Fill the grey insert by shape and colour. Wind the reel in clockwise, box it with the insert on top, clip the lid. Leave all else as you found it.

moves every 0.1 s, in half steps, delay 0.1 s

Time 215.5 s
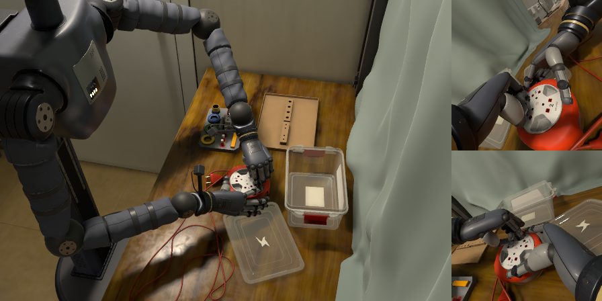C545 R504768473531549581593502463096t528493624i529605625m504629620r485629612l465617591e395735408 L514767475513593467468536588000t521456580i518455623m506456575r490460566l478462560e477689575

L500504497500500503500i501504498
L497504494i500503499
L494504492499502501500
L490504491i501503499
L488504489i501505498
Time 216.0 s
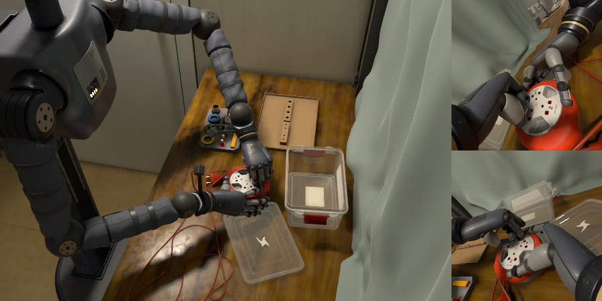C545 R504768473531549581593502463096t528492624i529605625m504629620r485629612l465617591e395735408 L514767475512593466468536588000t521456580i518456623m506456575r490460566l478462560e478689575

L487504491i501505498
L484506491500502503500
L485506492i501506497
L485504492i501505497
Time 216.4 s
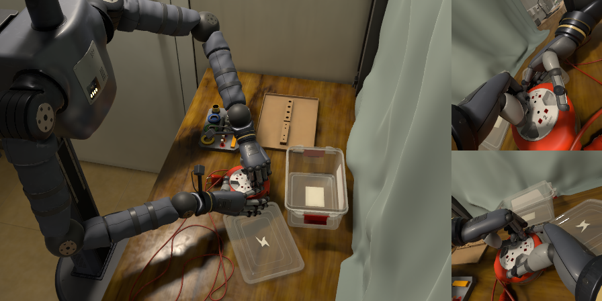C545 R504768473531549581593502463096t528492624i529604625m504629620r485629612l465617591e395735409 L512767473512593466469536588000t521456580i518456623m506456575r490460566l478462560e477691575

L487504494
L490504496
L490504499i500503499
L489504498
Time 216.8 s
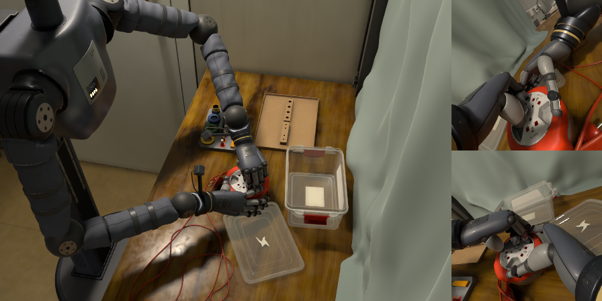C545 R504768473531549581593502463096t528492624i529605625m504629620r485629612l465617591e395735409 L510767471511593466469536588000t521456580i519459621m506456575r490460566l478462560e475694575

L489502498i501504499
L489504498
L490504502
L489504503i500506497
